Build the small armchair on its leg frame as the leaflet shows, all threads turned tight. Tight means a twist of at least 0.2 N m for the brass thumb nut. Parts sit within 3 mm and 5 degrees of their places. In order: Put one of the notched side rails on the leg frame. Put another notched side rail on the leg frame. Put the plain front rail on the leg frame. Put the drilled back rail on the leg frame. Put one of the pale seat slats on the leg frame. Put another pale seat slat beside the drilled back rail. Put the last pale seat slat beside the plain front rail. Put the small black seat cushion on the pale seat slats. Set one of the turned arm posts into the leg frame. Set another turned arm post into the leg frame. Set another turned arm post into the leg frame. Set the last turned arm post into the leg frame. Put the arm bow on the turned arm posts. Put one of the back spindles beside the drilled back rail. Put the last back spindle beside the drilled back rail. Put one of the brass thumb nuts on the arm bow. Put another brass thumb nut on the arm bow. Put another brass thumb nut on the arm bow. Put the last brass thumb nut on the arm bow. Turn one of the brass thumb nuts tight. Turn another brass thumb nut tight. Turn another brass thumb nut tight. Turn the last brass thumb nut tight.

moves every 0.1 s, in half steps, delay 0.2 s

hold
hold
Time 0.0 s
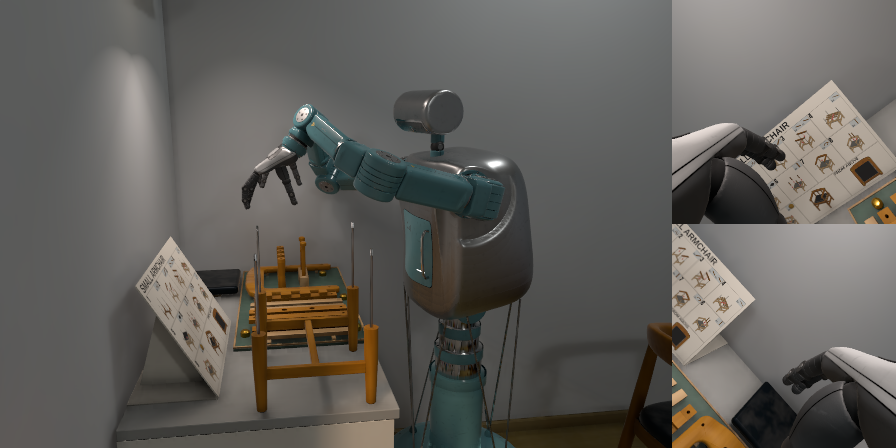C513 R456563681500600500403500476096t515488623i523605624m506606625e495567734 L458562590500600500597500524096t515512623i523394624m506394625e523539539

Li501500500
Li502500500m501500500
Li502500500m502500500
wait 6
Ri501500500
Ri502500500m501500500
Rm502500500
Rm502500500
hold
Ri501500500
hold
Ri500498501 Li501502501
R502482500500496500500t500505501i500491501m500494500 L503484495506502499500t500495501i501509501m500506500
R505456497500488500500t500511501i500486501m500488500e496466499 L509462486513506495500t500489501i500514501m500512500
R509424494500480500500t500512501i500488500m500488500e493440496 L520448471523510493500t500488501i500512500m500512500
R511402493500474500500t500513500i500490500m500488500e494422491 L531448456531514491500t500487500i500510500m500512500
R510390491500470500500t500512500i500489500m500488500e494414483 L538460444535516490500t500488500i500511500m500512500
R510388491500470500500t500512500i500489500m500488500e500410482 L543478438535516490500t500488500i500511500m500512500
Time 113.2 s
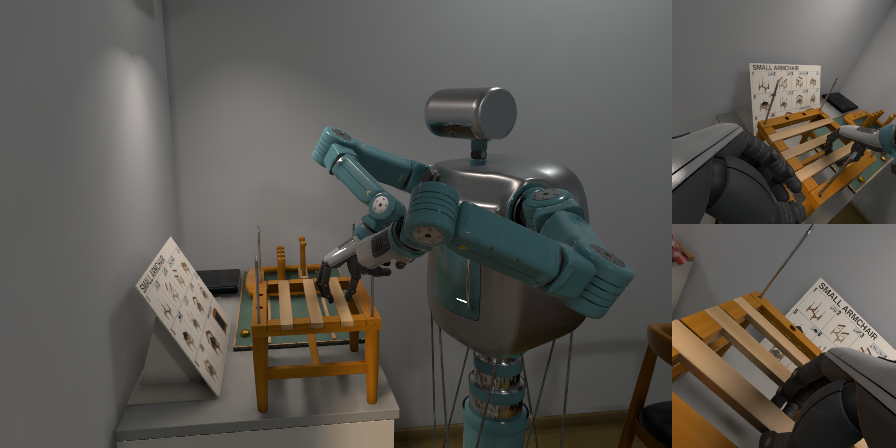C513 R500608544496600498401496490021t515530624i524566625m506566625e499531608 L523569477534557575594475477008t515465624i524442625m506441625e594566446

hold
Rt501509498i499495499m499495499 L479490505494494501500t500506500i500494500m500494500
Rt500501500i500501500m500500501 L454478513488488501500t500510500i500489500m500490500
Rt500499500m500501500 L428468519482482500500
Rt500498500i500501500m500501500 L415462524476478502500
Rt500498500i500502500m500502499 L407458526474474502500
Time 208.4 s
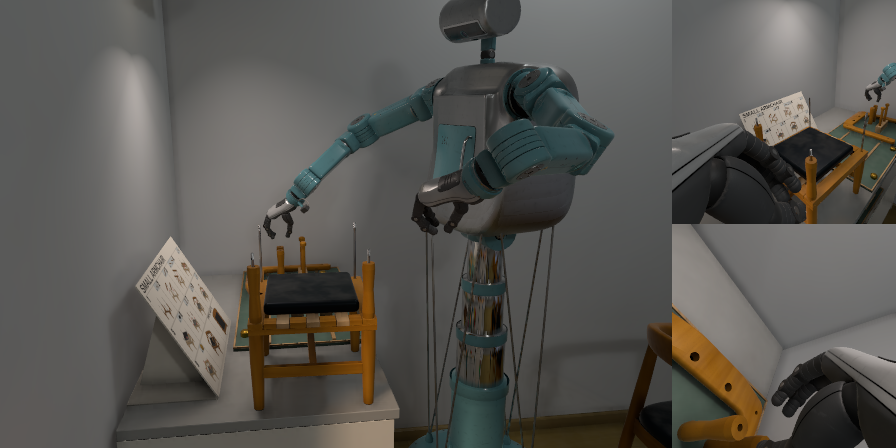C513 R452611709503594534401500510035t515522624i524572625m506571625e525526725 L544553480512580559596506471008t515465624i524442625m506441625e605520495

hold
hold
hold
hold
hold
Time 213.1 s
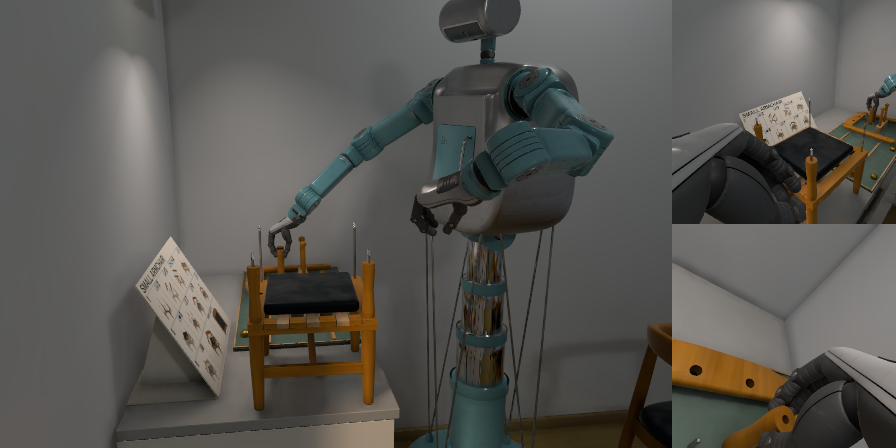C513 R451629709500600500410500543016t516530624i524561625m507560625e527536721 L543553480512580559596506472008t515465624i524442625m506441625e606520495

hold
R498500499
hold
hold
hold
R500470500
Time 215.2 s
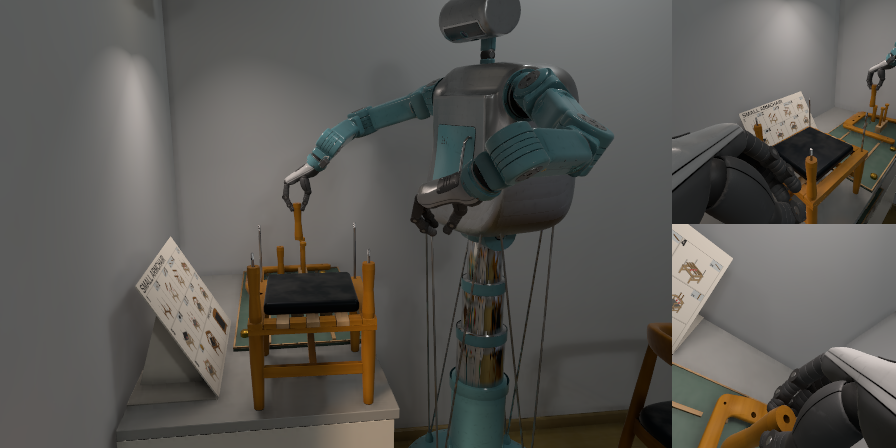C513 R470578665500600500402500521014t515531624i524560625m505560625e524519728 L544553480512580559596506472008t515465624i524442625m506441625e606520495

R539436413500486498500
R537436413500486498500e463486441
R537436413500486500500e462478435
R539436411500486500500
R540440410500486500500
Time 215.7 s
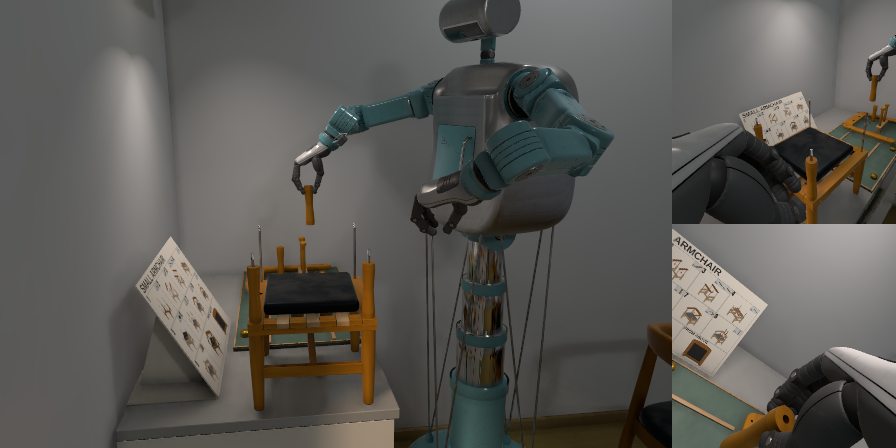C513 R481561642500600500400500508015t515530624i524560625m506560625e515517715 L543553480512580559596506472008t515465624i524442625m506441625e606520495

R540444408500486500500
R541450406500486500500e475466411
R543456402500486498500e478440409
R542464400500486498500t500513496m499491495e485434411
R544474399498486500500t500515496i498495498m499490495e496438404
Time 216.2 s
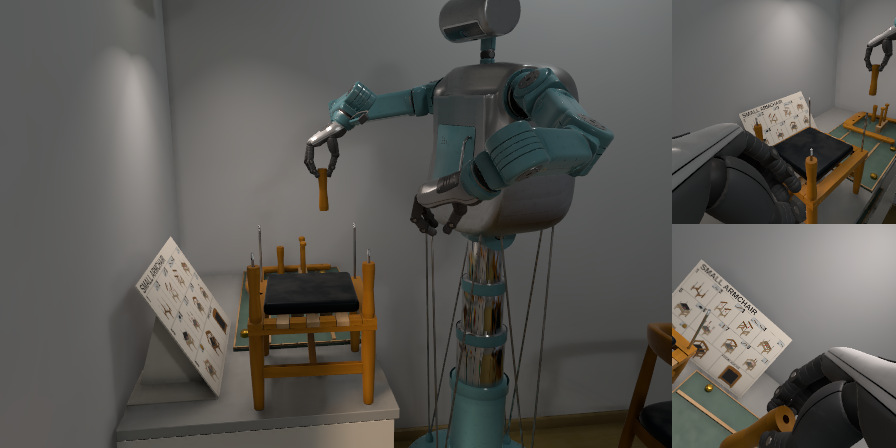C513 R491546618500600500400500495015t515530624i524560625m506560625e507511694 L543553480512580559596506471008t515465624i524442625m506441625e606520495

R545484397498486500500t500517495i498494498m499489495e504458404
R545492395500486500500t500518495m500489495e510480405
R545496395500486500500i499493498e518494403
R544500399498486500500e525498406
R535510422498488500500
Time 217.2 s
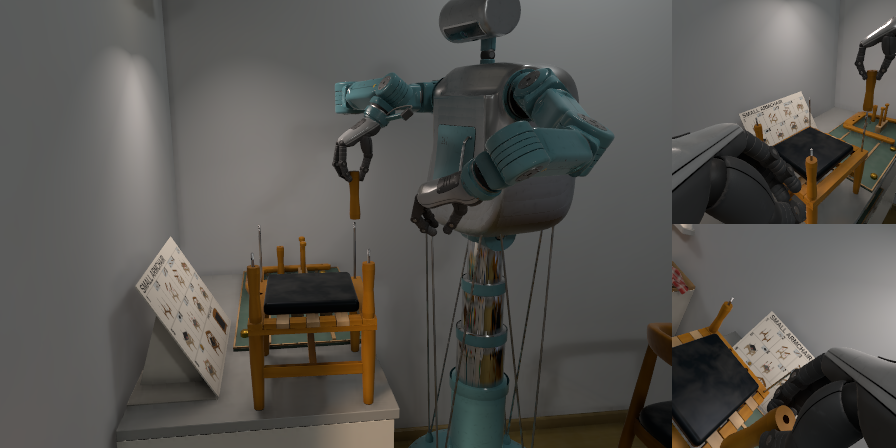C513 R510544576500600500403500476015t515531624i524560625m506560625e511499652 L544553480512580559596506472008t515465624i524442625m506441625e606520495

Ri499496498
R502502500
R502508501502500501500
R505508503503500503500
R502504501
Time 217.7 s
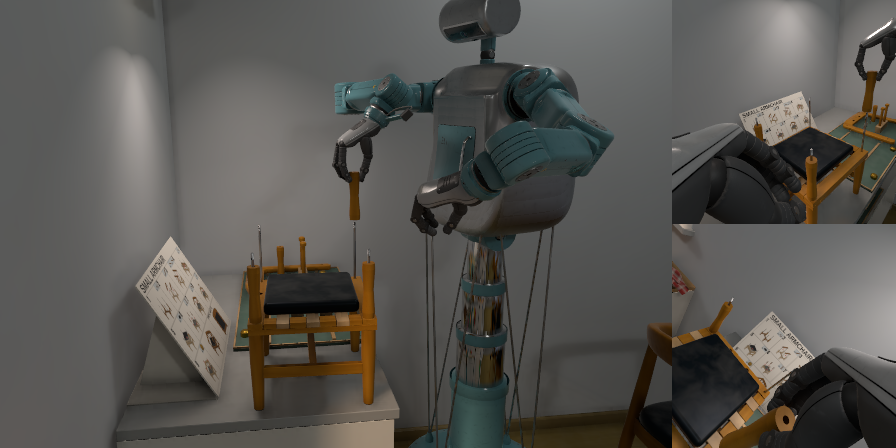C513 R510545576500600500403500476015t516530624i524560625m506560625e511499652 L543553480512580559596506472008t515465624i524442625m506441625e606520495

R502504500
R500508500
R500510500
R500510500
R500510500t500513496m499490495
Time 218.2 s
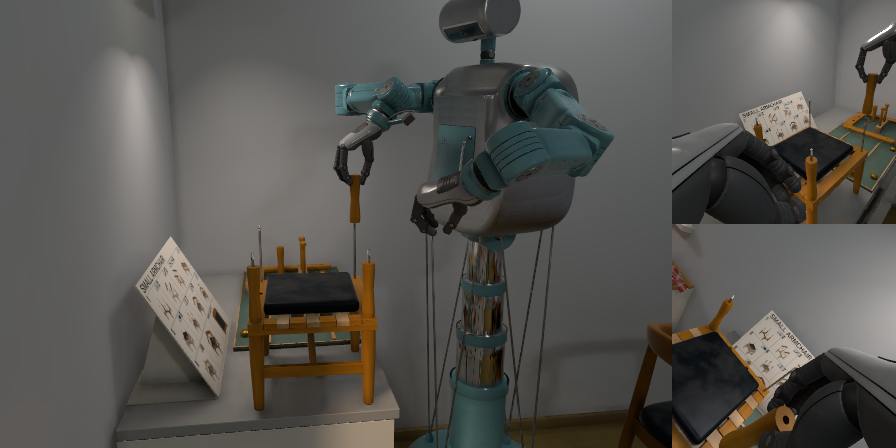C513 R510547576498600501403498476015t516530624i524560625m506560625e511500652 L543553480512580559596506472008t515465624i524442625m506441625e606520495

R500510500502500500500t500515495i499495499
Rt500517495i498494499m499489495
R500508502t500518494i498494498m500489495
hold
R500506502
R500500500504500499500
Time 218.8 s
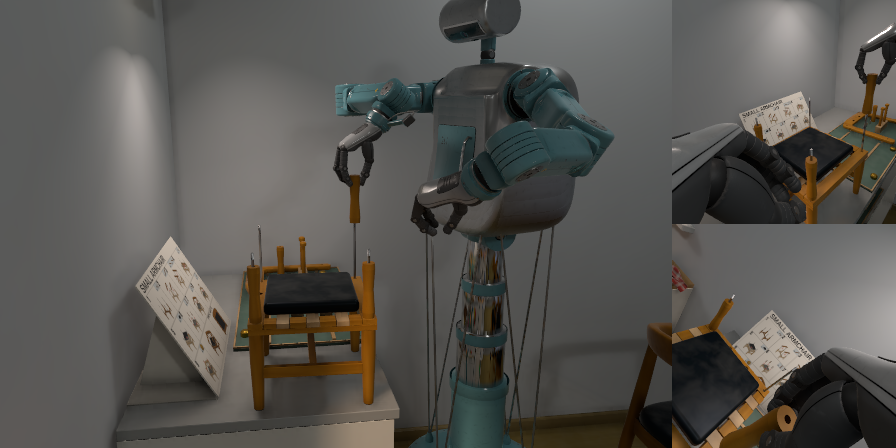C513 R510547576498600501403498476014t515531624i524560625m505559625e511500651 L544553480512580559596506472008t515465624i524442625m506441625e606520495

R500494500506500499500
R502494500
Rt500511497i499496499m500491496
R500498500
hold
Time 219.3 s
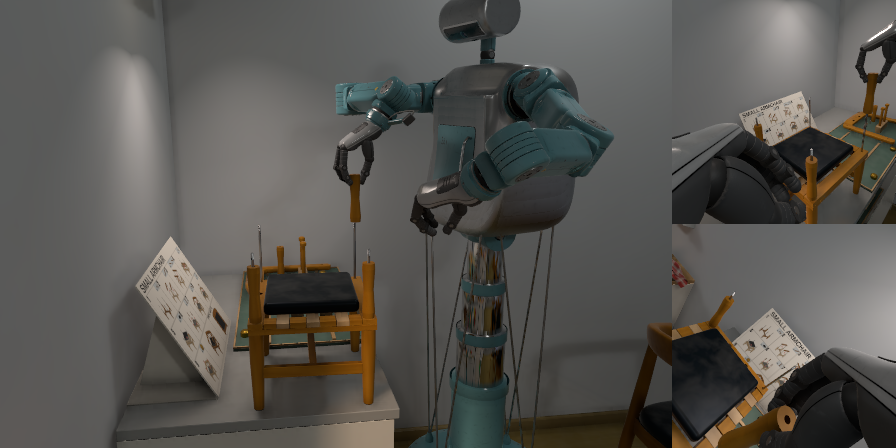C513 R511546576499600504403500476015t515531624i524561625m506560625e512500651 L543553479512580559596506472008t515465624i524442625m506441625e606520495

Rt499512497
R500500500502500501500
R498500499505500503500
hold
R500498498502500501500
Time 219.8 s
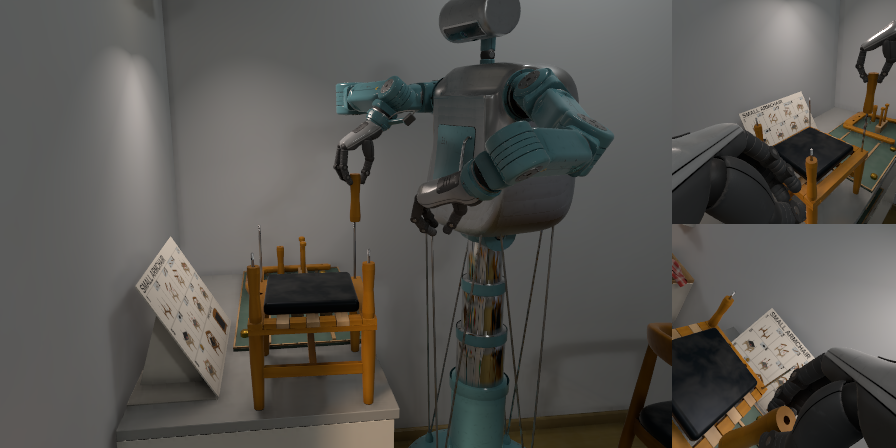C513 R511546577498600505403499475015t515530624i524561625m506559625e512499650 L543553480512580559596506472008t515465624i524442625m506441625e606520495

hold
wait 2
R500502502500500498500
R500504502499500496500
R500506502499500496500
R500508500
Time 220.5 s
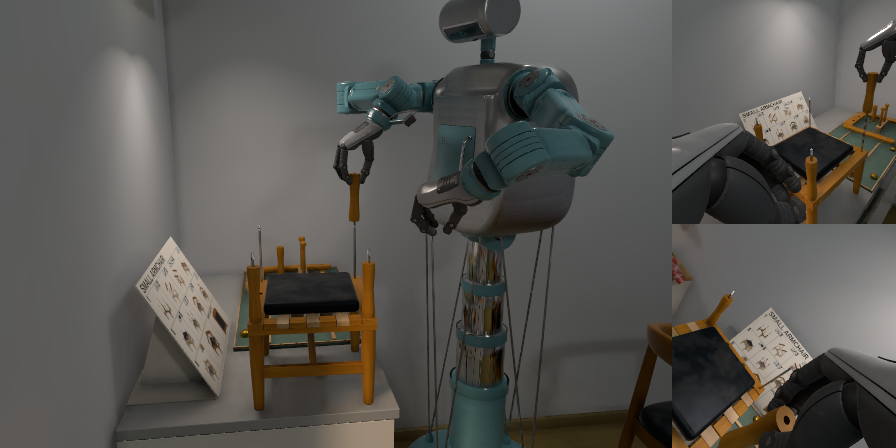C513 R510546576497600506403499476015t515530624i524561625m506559625e512499649 L544553480512580559596506472008t515465624i524442625m506441625e606520495

R500508500
R500508500
hold
R500502500
hold
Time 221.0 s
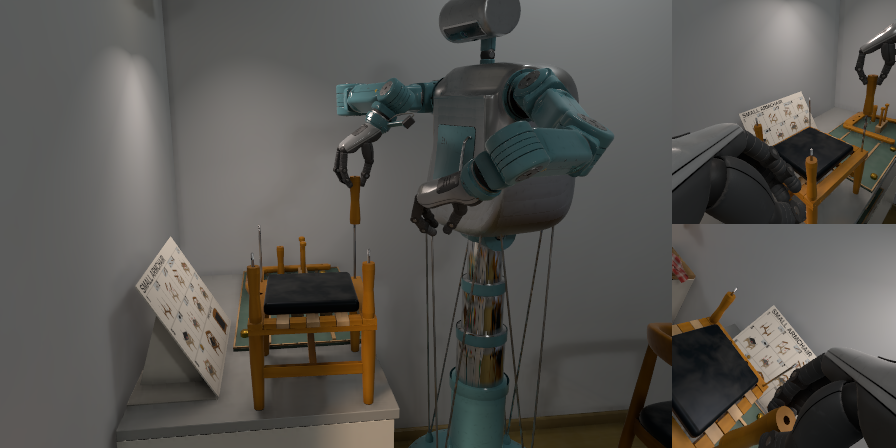C513 R511548577499600506403500476015t515530624i524561625m506559625e512500650 L543553480512580559596506472008t515465624i524442625m506441625e606520495

hold
R500510500
R500520500
R500524500
R500524500
R502530500t500515496m499491496
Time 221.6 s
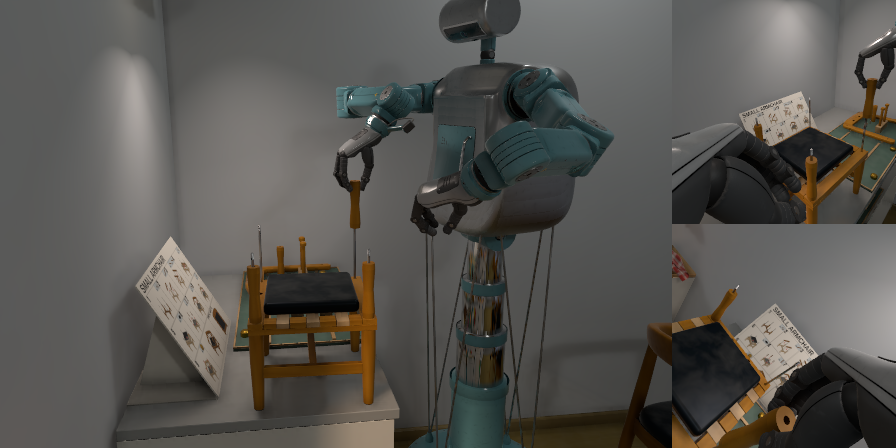C513 R510550576499600506403500476015t515530624i524561625m506559625e512502650 L544553480512580559596506472008t515465624i524442625m506441625e606520495

R500532500t501517495i499494498m499491496e500512502
R500524500i499493498e501506498
R500520500e501506498
R500512500t502517494i499492497
R500504500
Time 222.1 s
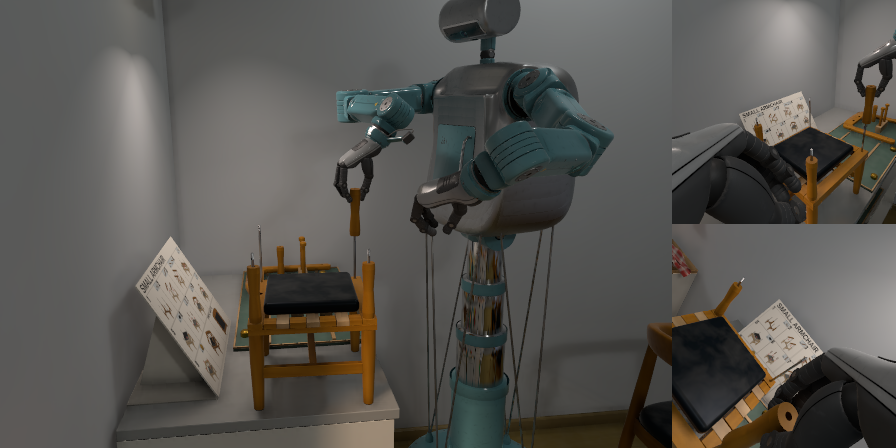C513 R511557577499600506403500476014t514530624i524562625m506557624e512504650 L543553479512580559596506472008t515465624i524442625m506441625e606520495

hold
hold
hold
R500504502495500497500
R499510506491502496500
R499518506
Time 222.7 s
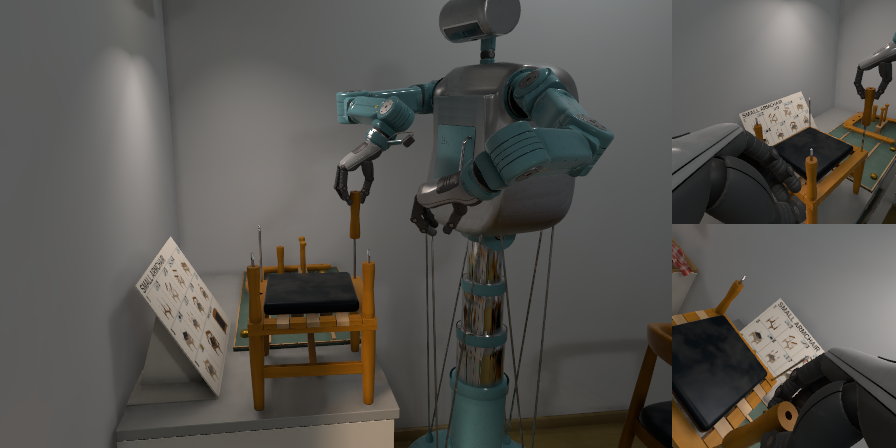C513 R511558577499600506403500476014t514531624i524562625m506557624e512505650 L543553480512580559596506472008t515465624i524442625m506441625e606520495

R500526502498500499500
R500530498
R500530500
R500530500
R500530500
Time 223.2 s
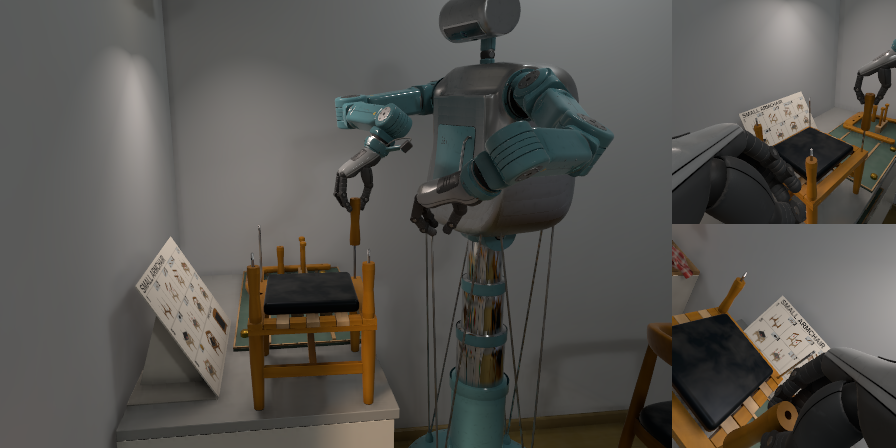C513 R510563577501600502403501476014t514531624i524562625m505557624e512509652 L543553480512580559596506472008t515465624i524442625m506441625e606520495

R502530500t503516495
R502526500
R502516500
hold
R502502500t502517495i498490497
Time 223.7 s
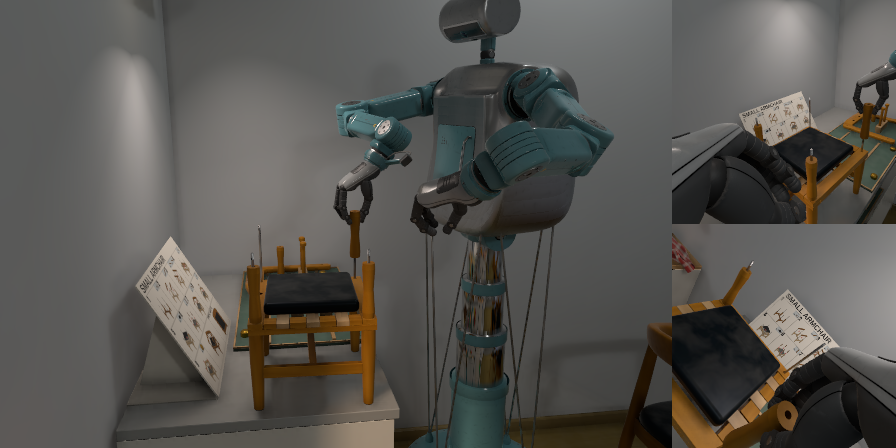C513 R510571577501600502403501476014t515531624i524562625m505557624e513513652 L543553480512580559596506472008t515465624i524442625m506441625e606520495

hold
hold
R500510500498500500500
R500522500496500499500e500506502
R500530500
R500532500
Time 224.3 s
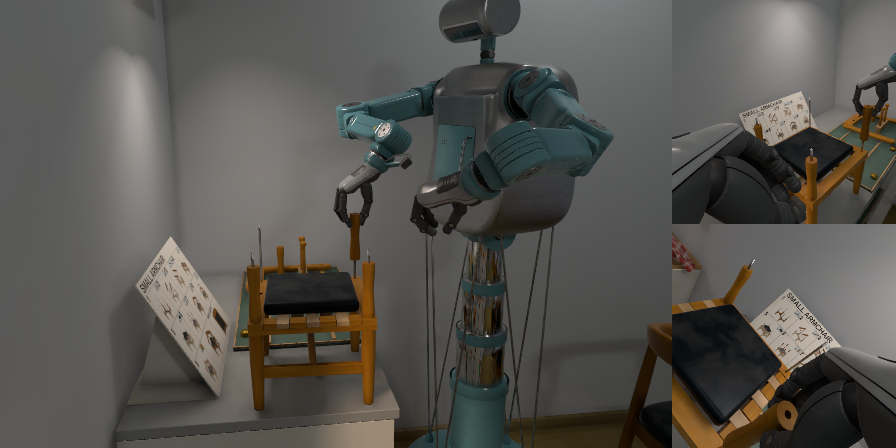C513 R510572577501600501403501476014t515531624i524562625m505557624e513514652 L543553480512580559596506472008t515465624i524442625m506441625e606520495

R502536500
R502534500
R500530500
R502526500e508524498
R502516500
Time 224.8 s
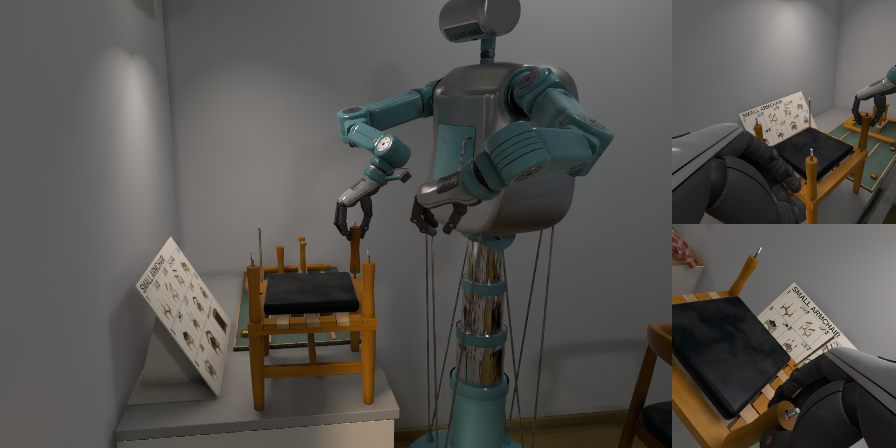C513 R510581577501600500403501476014t515531624i524562625m505557624e514518653 L543553480512580559596506472008t515465624i524442625m506441625e606520495

hold
hold
R500500500
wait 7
Rt502512497i498493498m500495498
Rt500504499i499498499m500498499
Rt500499500i500501500m500501500
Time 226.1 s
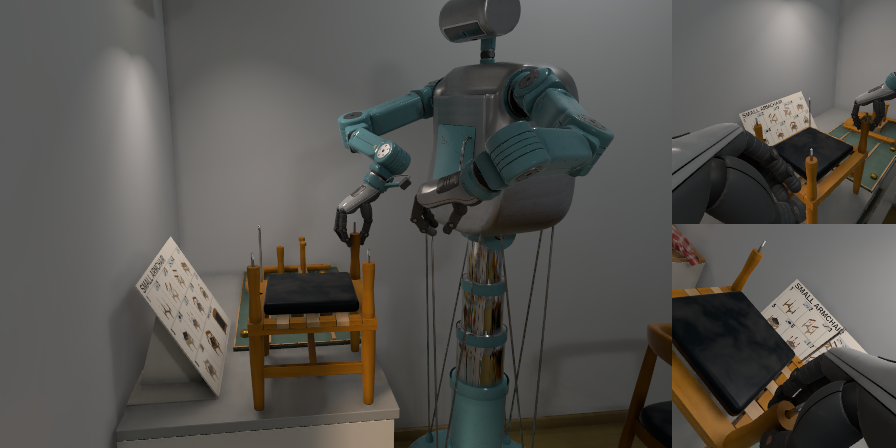C513 R510584577501600500403501476014t515531624i524562625m505557624e514521653 L543553480512580559596506472008t515465624i524442625m506441625e606520495

Rt500499500i501501500m500502500
Rt500498500i500502500m500502500
Rt500498500i500502500m500502500
Rt500494500i500506500m500509500
Rm500510501
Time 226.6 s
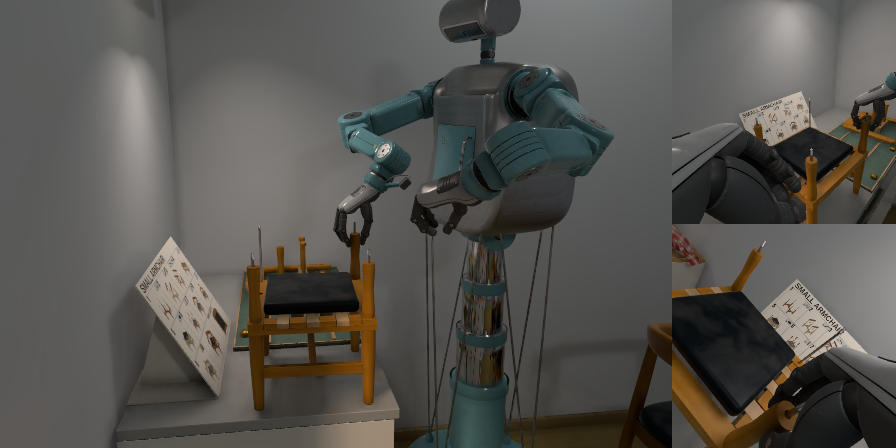C513 R510584577501600500403501476018t515529624i524564625m505560624e514521653 L544553480512580559596506472008t515465624i524442625m506441625e606520495

Ri500504500m501508501
hold
hold
hold
hold
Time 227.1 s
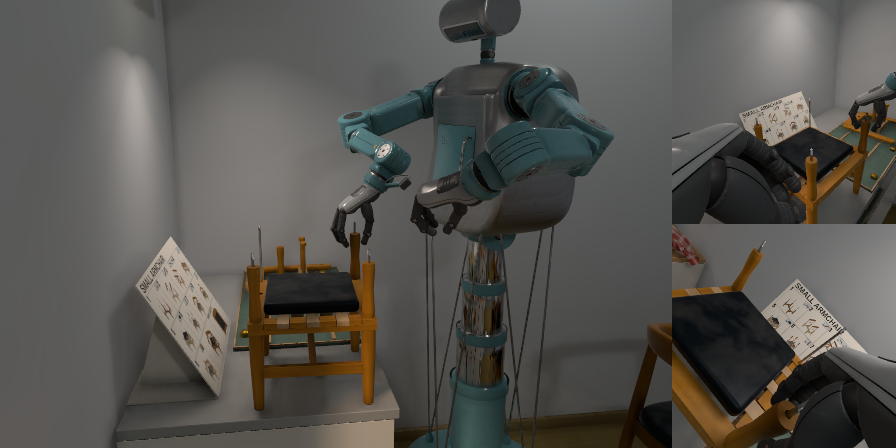C513 R510584577501600500403501476032t515523624i524570625m506570625e514521653 L544553480512580559596506472008t515465624i524442625m506441625e606520495

hold
R500494500
R500470500
R499442502500502500500t500499500i500501500m500502500
R492420518500504500500
R483422541500508500500e476456537
R469460571500514500500e475474557
R460502594500520500500e477498577
